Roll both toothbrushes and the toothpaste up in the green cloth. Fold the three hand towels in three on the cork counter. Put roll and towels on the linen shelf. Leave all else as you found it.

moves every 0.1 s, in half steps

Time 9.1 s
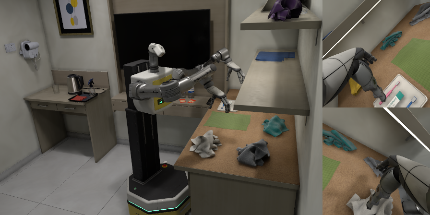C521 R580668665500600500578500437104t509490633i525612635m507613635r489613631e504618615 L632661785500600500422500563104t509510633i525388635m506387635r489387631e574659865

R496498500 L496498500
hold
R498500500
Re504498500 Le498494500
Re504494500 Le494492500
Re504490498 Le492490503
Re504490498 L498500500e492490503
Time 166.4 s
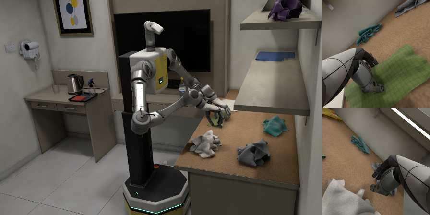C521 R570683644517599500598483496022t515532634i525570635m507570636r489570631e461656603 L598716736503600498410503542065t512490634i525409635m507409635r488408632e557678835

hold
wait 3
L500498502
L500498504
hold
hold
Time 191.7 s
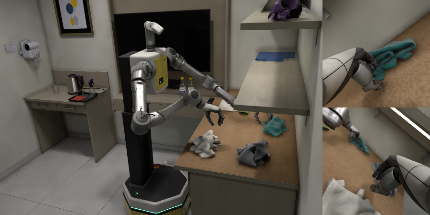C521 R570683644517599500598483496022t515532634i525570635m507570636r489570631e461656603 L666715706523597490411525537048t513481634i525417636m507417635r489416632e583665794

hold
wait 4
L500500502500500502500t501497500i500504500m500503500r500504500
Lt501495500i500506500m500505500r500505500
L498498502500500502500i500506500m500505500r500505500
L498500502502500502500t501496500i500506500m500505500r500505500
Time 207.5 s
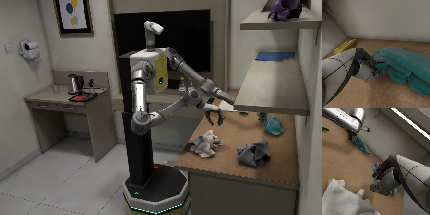C521 R570683644517599500598483496022t515532634i525570635m507570636r489570631e461656603 L662711706512598488417503444003t518453634i524430635m506437637r489440632e578665767

L492492503500502502500t501488496i500505499m500508497
Lt501488496
Lt501487495
Lt501487495
Lt501487495
Lt501487495
Lt501486495i499507498
Lt501485494
L496496502500502500500t501485494
L494494502t501485494e506494504
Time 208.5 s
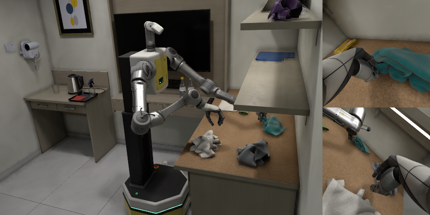C521 R570683644517599500598483496022t515532634i525570635m507570636r489570631e461656603 L661711706511599488417503445004t518453634i524429635m506437637r489440632e578665768

L492492505502504500500t501485494
L490490505t501485494
L488492505500504500500t501485494
L484490505500506500500t501485494
L479490508502508500500t501485494
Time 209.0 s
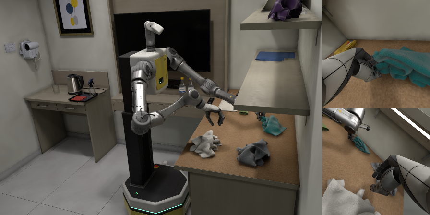C521 R570683644517599500598483496022t515532634i525570635m507570636r489570631e461656603 L659709707511599488415503447004t518453634i524429635m506437637r489440632e578666771

L471488508504510498500t501485494
L463486509506512498500t501485494
L453486512506512498500t501485494
L449484512506514498500t502482493i500509498m500509496
L443484512506516498500t502479491i499511497m500510496
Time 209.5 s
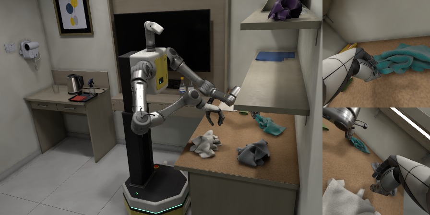C521 R570683644517599500598483496022t515532634i525570635m507570636r489570631e461656603 L648706709512599492410508457003t518453634i524429635m506437637r489440632e575671779

L441480512508518497500t503476489i499513496m500511495e493516537
L439478515508520495500t503473487i499514495e493514539
L439478515508520495500t503471485i499516495m499512494e493512537
L441476514508520493500t504470484i499517494m499513494
L443476512508520493500t504470484
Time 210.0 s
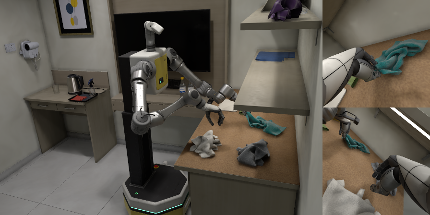C521 R570683644517599500598483496022t515532634i525570635m507570636r489570631e461656603 L633700712516599496405515473002t518452634i524430635m506437636r489440632e573676789

L447474512508518493500t504470484
L453474512506518494500t504470485
L459470511505516492500t503470485
L463466511503516492500t503470485e506494526
L465460511503518490500t503473486i499515495m500512494
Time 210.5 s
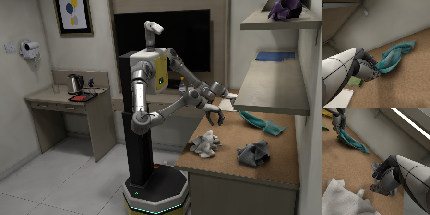C521 R570683644517599500598483496022t515532634i525570635m507570636r489570631e461656603 L623694714523597498403522488001t518451634i524430635m506437637r489440632e572677796

L465454513503518488500t503471485i498516495m500513494
L465446513503518488500t503474487i499515496m500512495
L465442511503520488500t502478489i499512496m499511495
L467436511503520486500t503475488i499514495m499512495e520480521
L467434511501518486500t503472485i499516494m499513494e522478520
